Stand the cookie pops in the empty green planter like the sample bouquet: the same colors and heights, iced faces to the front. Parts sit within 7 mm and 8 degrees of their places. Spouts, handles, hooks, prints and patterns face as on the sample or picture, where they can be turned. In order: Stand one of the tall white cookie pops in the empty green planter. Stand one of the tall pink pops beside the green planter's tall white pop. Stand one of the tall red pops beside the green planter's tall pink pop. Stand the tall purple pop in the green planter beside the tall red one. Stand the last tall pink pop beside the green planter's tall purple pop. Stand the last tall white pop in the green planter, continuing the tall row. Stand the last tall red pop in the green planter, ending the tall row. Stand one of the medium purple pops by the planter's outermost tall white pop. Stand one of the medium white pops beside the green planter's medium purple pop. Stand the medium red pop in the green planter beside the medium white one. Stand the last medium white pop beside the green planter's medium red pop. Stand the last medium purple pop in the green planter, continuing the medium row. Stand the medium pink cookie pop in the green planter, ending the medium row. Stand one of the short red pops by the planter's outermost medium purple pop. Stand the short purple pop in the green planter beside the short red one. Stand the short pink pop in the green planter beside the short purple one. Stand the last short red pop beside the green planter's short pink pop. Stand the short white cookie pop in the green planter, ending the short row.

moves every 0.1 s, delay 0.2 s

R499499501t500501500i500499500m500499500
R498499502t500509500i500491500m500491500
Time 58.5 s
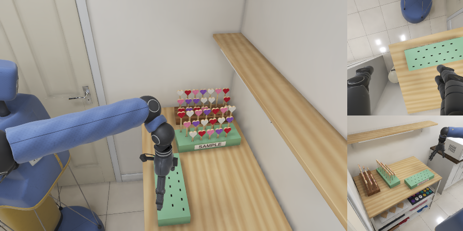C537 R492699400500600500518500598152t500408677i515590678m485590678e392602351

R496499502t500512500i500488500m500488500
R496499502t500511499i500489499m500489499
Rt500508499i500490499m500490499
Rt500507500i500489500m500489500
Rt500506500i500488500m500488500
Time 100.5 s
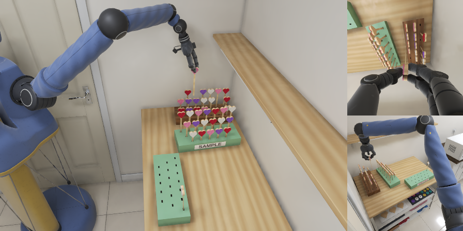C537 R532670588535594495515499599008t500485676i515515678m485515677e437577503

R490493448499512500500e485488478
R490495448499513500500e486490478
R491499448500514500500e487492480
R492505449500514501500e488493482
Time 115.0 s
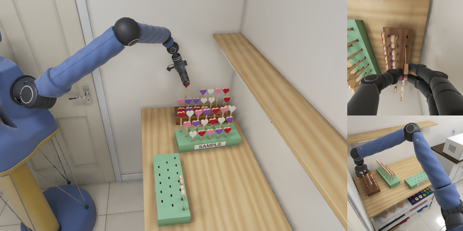C537 R522709617535594503492500600007t500485677i515514678m485515678e446590521

R454490477499505500500
R462493469499506501500
R471495461500506501500
R483497453500506501500e496499462
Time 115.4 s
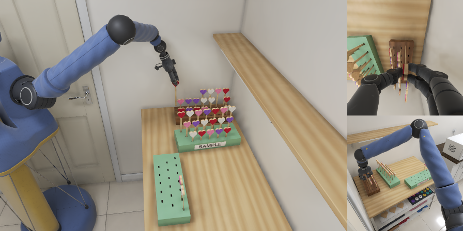C537 R502705610536593502496500600007t500485677i515514678m485515678e443585510

R492498448499507501500e495500462
R498498448499509501500e498506461
R501499448499510501500e499511460
R503499448499511500500e494504465
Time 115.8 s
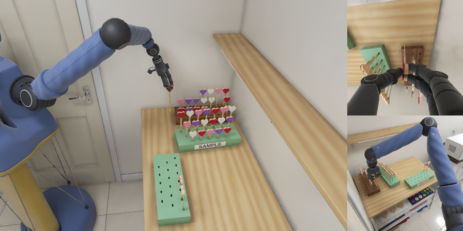C537 R495704590535594499505499600007t500485677i515514678m485515678e441584492

R504499447499512500500e490498469
R504498448499513500500e483487476
R504498448499513500500e483489478
R504498448499514500500e488499474
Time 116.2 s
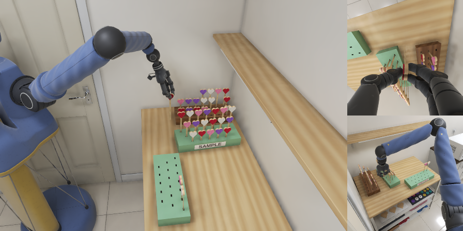C537 R496704567534594494521499598007t500485677i515514678m485515678e438586475

R504499448500516500500e490502474
R505500447499517500500e483488485
R504498448499517500500e483486489
R503497450499517500500e488496484
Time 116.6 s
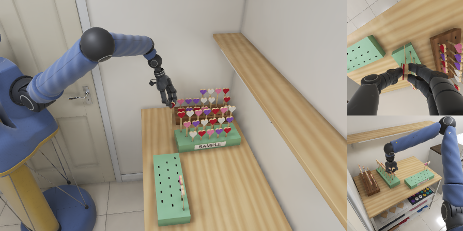C537 R498704544532594487541499591007t500485677i515514678m485515678e430583462

R504498449499518499500e492503481
R505499448500518499500e492504481
R505499447500518500500
R504499448499518500500
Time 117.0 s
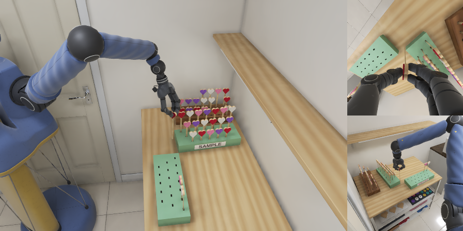C537 R501704521528594479563499577007t500485677i515514678m485515678e423579455

R504499449499518500500
R504499449499517500500
R504500449499516500500
R505500449500515499500e494503488
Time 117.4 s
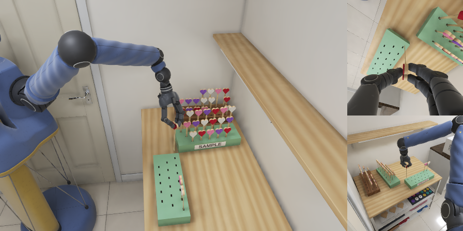C537 R503704501522594474580498560007t500485677i515514678m485515678e418580446

R505500448500514499500
R504500448499514500500
R504501450499513500500
R504501452499511499500
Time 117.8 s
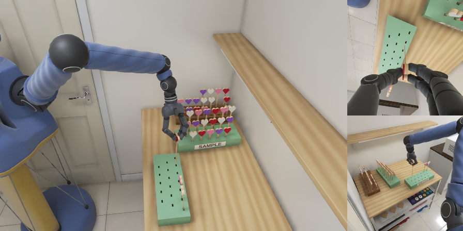C537 R505705478515594470592498539007t500485677i515514678m485515678e413580439

R503501456499509499500
R502502462500507500500
R502503469500506500500
R501503476499504500500
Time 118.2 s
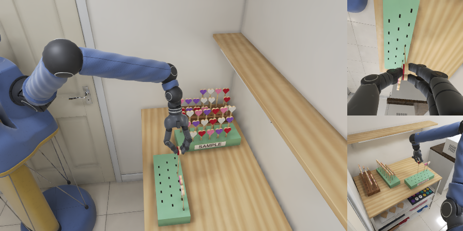C537 R508707453508594467598498520007t500485677i515514678m485515678e410582434

R501503481499503499500
R500503488
R499503494500501500500
R499501498
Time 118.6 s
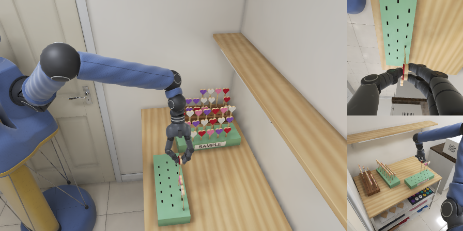C537 R509708443506594467599498514007t500485677i515514678m485515678e409584431

hold
hold
hold
hold
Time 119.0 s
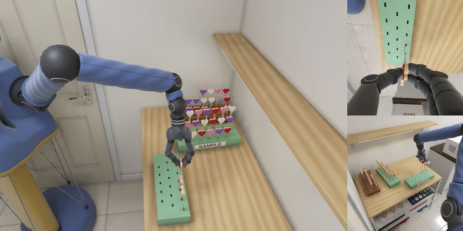C537 R509710440506594467599498512007t500485677i515514678m485515678e409585431

R499499501
hold
hold
R499498500
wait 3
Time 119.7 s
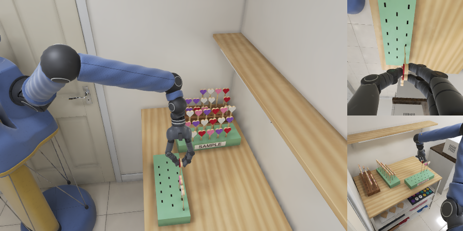C537 R509710440506594466599498512007t500485677i515514678m485515678e410585431

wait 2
R502501501
R505504501
R503505500
R500505500
R498504500
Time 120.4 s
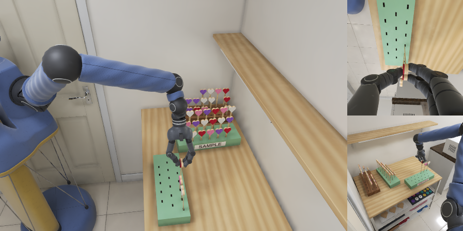C537 R510711440506594467599498512007t500485677i515514678m485515678e411586431

R498505500
R498507500500500499500
R497510500
R495513500500500498500
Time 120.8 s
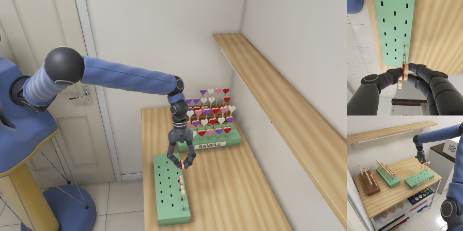C537 R511714440506594466599498512007t500485677i515514678m485515678e412587431

R494515500500499497500
R494514499501499497500
R494511499501499498500
R496506500
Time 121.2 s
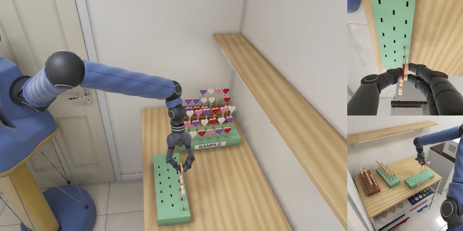C537 R510720440508594466599496513007t500485677i515514678m485515678e412589429

hold
hold
hold
R499498500t500506498i500495498m500495498
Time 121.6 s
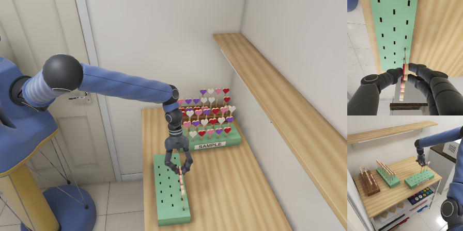C537 R509724440510594467599494513007t500485677i515514678m485515678e411591427

Rt500502499i500498499m500498499
R498495500t500499500i500501500m500501500
R498490500t500498500i500502500m500502500
R498481500t500497500i500503500m500503500e498493505
R499474502t500496500i500504500m500504500
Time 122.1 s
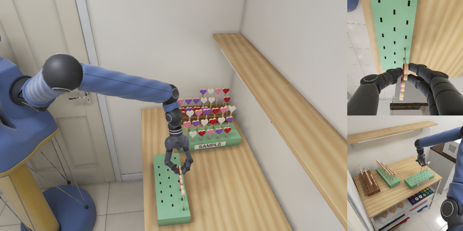C537 R508723440510594467599494513010t500483677i515515678m485516678e411590427

R501477514500499500500t500495500i500505500m500505500
R505485527499497500500
R508491540499495500500
R510491549500494500500
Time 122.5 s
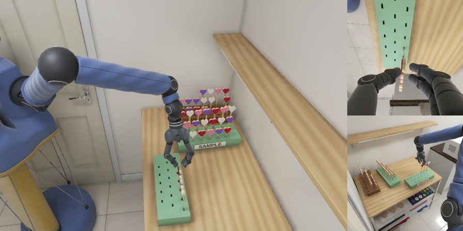C537 R509714444511594467599494515019t500478677i515520678m485520678e409586429

R510491552500494500500
R510492553500493500500
R510493553500491500500e524504526
R510493552500490500500
